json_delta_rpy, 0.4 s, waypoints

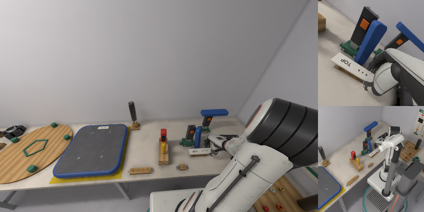R 428 -259 808, 1 0 -100, 100 -2 1, 39, tips 22 35 177, 34 95 178, 9 94 178, -14 57 85, -30 57 77. Base. Camera 27 149 1566, 79 -5 -62, -7 -100 0

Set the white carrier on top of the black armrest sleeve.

{"arm": {"position": {"x": -37.2, "y": -13.2, "z": 59.0}, "rotation": {"roll": 0.6, "pitch": 3.9, "yaw": -11.3}, "grip": 0.18, "thumb": {"thumb_x": 1.5, "thumb_y": 18.5, "thumb_z": -4.2}, "index": {"index_x": -0.9, "index_y": -8.0, "index_z": -1.8}, "middle": {"middle_x": -0.5, "middle_y": -9.8, "middle_z": -3.0}, "ring": {"ring_x": -0.1, "ring_y": 1.6, "ring_z": -4.9}, "little": {"little_x": -0.7, "little_y": 1.7, "little_z": -4.6}}, "base": {"forward": -0.2, "left": 0.1, "turn_left": 0.0}}
